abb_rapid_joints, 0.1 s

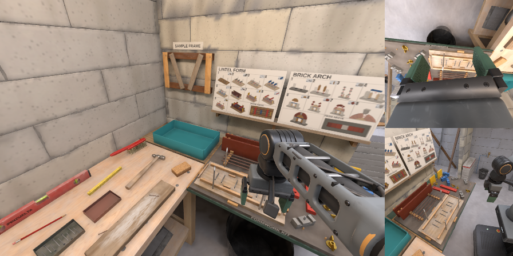R joints -11 -13 112 0 80 11, 358 59 314, 0 0 -100, 0 100 0, 94. Torso joints 525. Base. Head 13 28. Camera 28 187 701, 86 20 -47, 22 -98 0
MoveAbsJ [-11.1,-12.8,112.3,0.0,80.4,11.2], vmax, fine, tool0;
g_MoveTo 94.0;
Set_torso [525.0];
Set_base [0.0,0.0,0.0];
Set_head [12.8,28.0];

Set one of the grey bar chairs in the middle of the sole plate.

MoveAbsJ [-11.1,-12.7,112.2,0.0,80.5,11.1], vmax, fine, tool0;
Set_base [53.4,-0.6,-1.2];
